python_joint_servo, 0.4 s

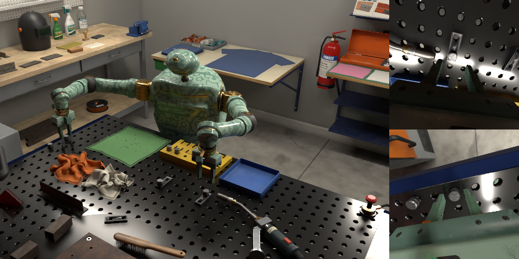R joints 111 88 -86 97 -131 122 -107, 453 -537 30, 0 -1 -100, -96 26 0, 42. L joints 115 30 -81 55 136 -131 57, 673 280 97, 0 -1 -100, -27 -96 1, 50. Torso joints 168. Base. Camera 1964 664 1026, -84 -28 -47, -32 95 1
right.servo_j([1.933, 1.531, -1.492, 1.692, -2.291, 2.121, -1.872])
right.gripper.move(0.042)
left.servo_j([2.001, 0.532, -1.408, 0.968, 2.370, -2.281, 1.000])
left.gripper.move(0.050)
torso.move(0.168)
base.move(0.000, 0.000, 0.000)

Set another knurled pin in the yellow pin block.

right.servo_j([1.904, 1.540, -1.503, 1.703, -2.259, 2.057, -1.834])
